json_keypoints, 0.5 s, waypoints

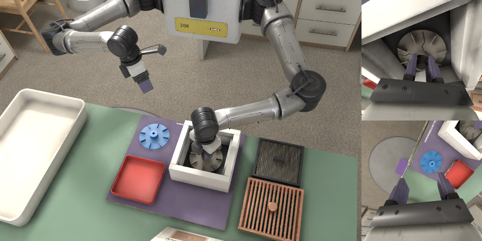R 423 -112 229, 2 22 -97, 76 64 16, 66. L 551 134 70, 0 0 -100, 49 87 0, 23. Base. Camera 1107 296 1062, -54 -23 -81, -29 95 -8
{"right": {"points": [421.4, -138.3, 346.4, 390.7, -139.0, 222.7, 455.8, -84.4, 236.1]}, "left": {"points": [550.8, 133.7, 190.4, 561.4, 152.4, 70.4, 540.3, 114.8, 70.4]}, "base": [0.0, 0.0, 0.000]}

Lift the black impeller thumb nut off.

{"right": {"points": [421.7, -138.8, 346.8, 380.7, -107.6, 230.2, 466.2, -116.6, 229.4]}, "left": {"points": [550.6, 133.7, 194.4, 551.8, 143.6, 74.4, 549.7, 123.7, 74.4]}, "base": [0.1, 0.1, 0.000]}
